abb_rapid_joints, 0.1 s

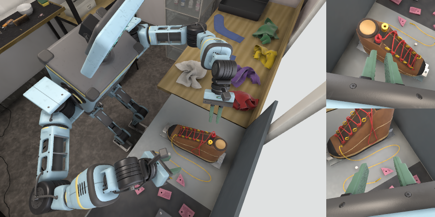R joints 113 51 -59 103 92 -73 -27, 592 -190 229, 37 54 -76, 92 -31 23, 50. L joints 130 28 -81 79 102 -67 -24, 647 55 236, 25 -55 -80, -95 -30 -9, 17. Torso joints 308. Base. Camera 652 -301 876, -29 40 -87, 84 54 -4
T_ROB_R: MoveAbsJ [112.6,51.2,-58.6,102.8,92.2,-73.1,-26.7], vmax, fine, tool0;
T_ROB_R: g_MoveTo 49.9;
T_ROB_L: MoveAbsJ [129.9,28.5,-80.7,79.0,102.4,-66.9,-23.7], vmax, fine, tool0;
T_ROB_L: g_MoveTo 16.9;
Set_torso [307.7];
Set_base [0.0,0.0,0.0];

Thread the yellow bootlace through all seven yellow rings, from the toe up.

T_ROB_R: MoveAbsJ [114.8,54.1,-61.3,104.7,91.4,-75.6,-18.1], vmax, fine, tool0;
T_ROB_R: g_MoveTo 50.5;
T_ROB_L: MoveAbsJ [127.5,36.4,-81.9,93.6,95.9,-60.3,-23.6], vmax, fine, tool0;
Set_torso [306.5];
